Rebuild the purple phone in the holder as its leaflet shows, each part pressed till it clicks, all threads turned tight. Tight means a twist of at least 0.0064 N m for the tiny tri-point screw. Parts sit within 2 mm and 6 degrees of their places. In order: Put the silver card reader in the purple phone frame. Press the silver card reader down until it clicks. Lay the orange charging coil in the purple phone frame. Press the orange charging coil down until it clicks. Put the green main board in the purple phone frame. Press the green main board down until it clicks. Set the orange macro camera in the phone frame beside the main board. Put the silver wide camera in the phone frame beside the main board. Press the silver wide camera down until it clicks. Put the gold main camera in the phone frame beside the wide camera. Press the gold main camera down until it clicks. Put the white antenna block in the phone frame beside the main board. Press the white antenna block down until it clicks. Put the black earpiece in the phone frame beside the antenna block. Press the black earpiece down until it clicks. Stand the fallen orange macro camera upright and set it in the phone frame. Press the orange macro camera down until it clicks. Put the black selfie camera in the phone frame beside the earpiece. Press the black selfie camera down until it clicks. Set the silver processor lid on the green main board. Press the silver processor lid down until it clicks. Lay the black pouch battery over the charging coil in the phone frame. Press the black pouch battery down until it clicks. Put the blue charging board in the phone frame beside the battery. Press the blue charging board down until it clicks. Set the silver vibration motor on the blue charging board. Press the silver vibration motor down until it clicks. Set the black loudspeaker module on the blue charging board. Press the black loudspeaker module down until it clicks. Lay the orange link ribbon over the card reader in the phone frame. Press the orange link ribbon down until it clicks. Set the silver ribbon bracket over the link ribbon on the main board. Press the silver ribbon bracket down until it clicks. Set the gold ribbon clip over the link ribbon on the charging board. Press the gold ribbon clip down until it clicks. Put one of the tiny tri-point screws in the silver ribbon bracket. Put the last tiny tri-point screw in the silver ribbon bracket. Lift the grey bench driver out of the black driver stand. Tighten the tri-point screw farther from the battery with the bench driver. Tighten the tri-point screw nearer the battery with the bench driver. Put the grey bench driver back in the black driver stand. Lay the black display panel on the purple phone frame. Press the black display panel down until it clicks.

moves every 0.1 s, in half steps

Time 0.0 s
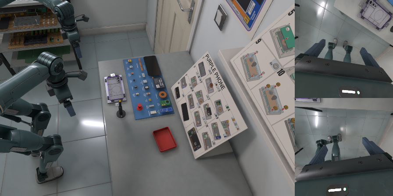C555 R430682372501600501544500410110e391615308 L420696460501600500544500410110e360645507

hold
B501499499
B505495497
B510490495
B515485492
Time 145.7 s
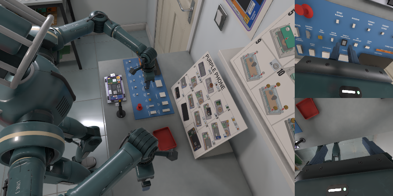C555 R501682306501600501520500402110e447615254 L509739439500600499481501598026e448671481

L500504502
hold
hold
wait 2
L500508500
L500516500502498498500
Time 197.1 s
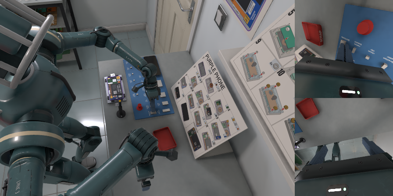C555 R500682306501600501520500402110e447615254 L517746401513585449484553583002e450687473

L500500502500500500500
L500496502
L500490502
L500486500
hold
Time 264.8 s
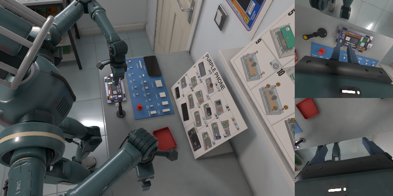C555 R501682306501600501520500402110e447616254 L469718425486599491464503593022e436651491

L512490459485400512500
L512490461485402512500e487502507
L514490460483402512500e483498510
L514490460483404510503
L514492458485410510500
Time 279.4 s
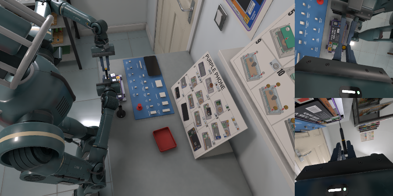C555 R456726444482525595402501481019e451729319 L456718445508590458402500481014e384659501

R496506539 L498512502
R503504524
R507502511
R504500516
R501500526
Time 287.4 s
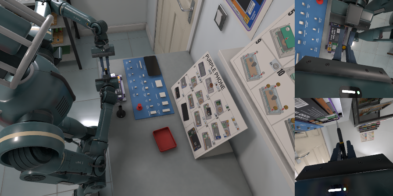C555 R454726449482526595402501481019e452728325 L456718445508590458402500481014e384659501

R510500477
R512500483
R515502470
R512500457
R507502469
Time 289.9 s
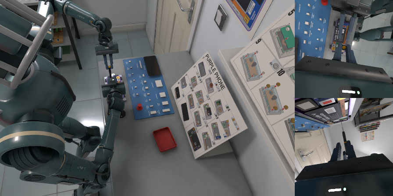C555 R462727441482526595402501481019e457726317 L460716447508591458402500481014e388658502

L504506498
L502506498
hold
hold
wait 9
L500502498
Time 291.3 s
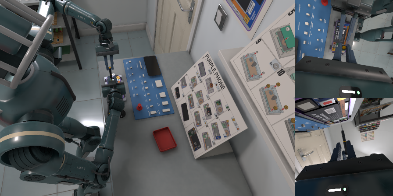C555 R462727441482526595402501481019e457726317 L461717447508591458402500481014e389658502

hold
L500504498
L502504498
L502504498
hold
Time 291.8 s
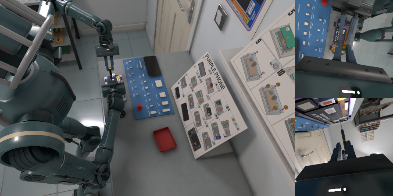C555 R462727441482526595402501481019e457726317 L461718446508591459402500481014e390659502

L498506500
L498510502
hold
R500502500
hold
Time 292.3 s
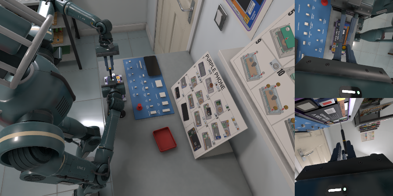C555 R462727441482526595402501481019e457726317 L461718446508590458402500481014e389659502

hold
hold
hold
hold
hold
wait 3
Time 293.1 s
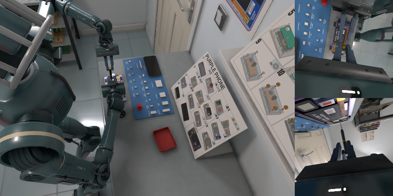C555 R462727441482525595402501481019e457726316 L461718446508590458402500481014e389659502

R496500517
R493498531 L498510502
R492498537
R493500533500500502500
R500500520
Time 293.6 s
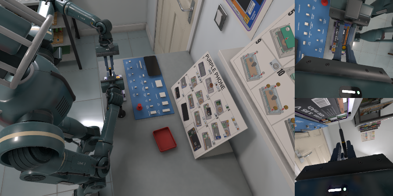C555 R460726449481525595402500481019e456726323 L461718446508590458402500481014e389659502

R507500511
R504500516
R499500526 L500512502
R498500534
R496500535
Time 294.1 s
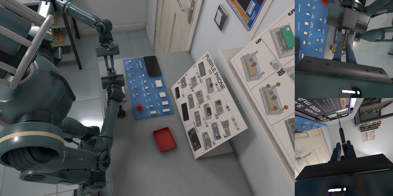C555 R460726455481525595402500480019e456725329 L461718447508590458402500481014e389659502

R495500533
R493500531
R490500517
R484500502
R490502485
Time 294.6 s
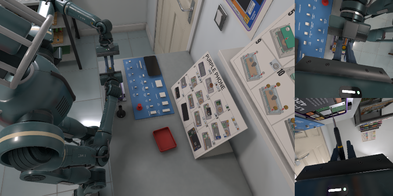C555 R458726459481525595402500481019e455724334 L461718446509590458402500481014e389659502

R501502472
R505502467
R505502467
R505502467
R507502469
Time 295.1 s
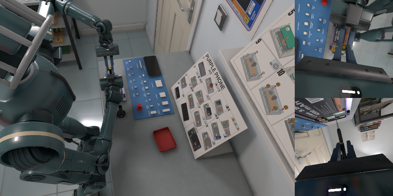C555 R459726450482525595402501481019e456726326 L461718446508590458402500481014e389659502

R510500483
R514500501
R512502517
R501500528 L498512500
R495500533
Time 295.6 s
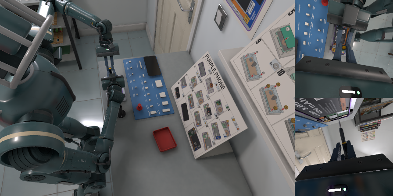C555 R460726453481525595402500480019e457725327 L461718446509590458402500481014e389659502

R495500533
R497500532
R495500531
R490500519
R486500501
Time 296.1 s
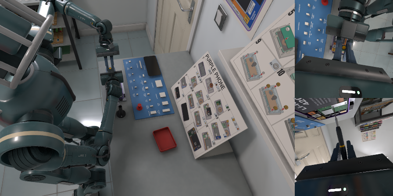C555 R458726460481525595402500481019e456723334 L461718446509590458402500481014e389659502

R492502485
R501502474
R505502467
R505502467
R503502468
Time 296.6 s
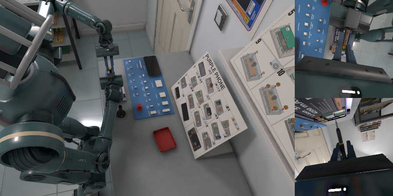C555 R459726452482525595402501481019e456725328 L461718446509590458402500481014e389659502

R505502469
R512500483
R516500500
R512502517
R499500528
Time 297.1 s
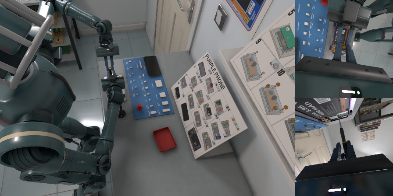C555 R461726451481525595402500480019e457725325 L461718446508590458402500481014e389659502

R495500533 L498512502
R496500535
R496502535
R493502531
R490500517
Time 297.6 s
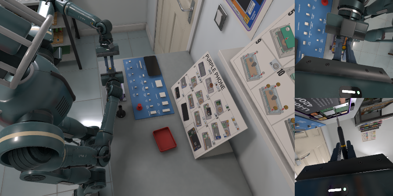C555 R459726460481525595402500481019e456723334 L461718446509590458402500481014e389659502

R486500501
R490502485
R501502474
R505502467
R505500467
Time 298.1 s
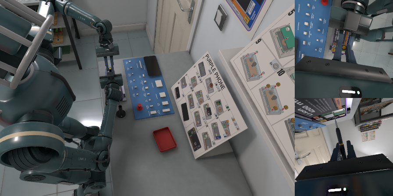C555 R459726454482525595402500481019e456725329 L461718446509590458402500481014e389659502

R505500467
R503500470
R502500482
hold
hold
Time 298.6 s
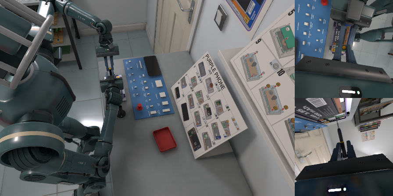C555 R459726449482525595402500481019e456726323 L461719446508590458402500481014e389659502

hold
hold
hold
hold
R508502503
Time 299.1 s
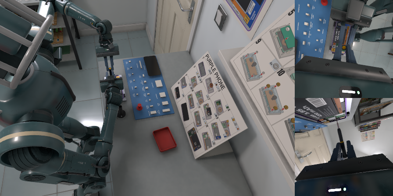C555 R459726449481525595402500481019e456726323 L461719446508590458402500481014e389659502

R515502506
R512502517
R501500526
R497500532
R497500532
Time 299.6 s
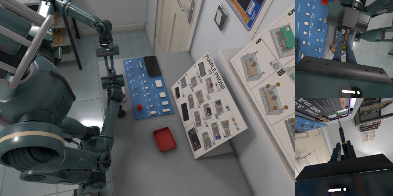C555 R460726454481525595402500480019e457724328 L461719447508590458402500481014e389659502

R497500532
R495500531
R490500517
R484502500
R490502485
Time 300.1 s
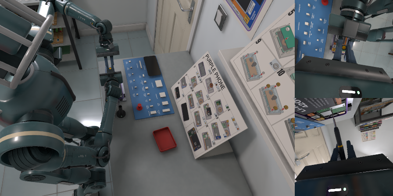C555 R458726459482525595402501481019e456724333 L461719446509590458402501481014e389659502

R501502474
R503502470
R505502467 L498512502
R505500467
R505500469
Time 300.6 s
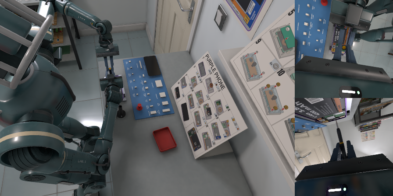C555 R459726450482525595402500481019e456725326 L461719446508590458402500481014e389659502

R508502477
R510502483
R515500468e499504470
R513500456e498506458
R507502469
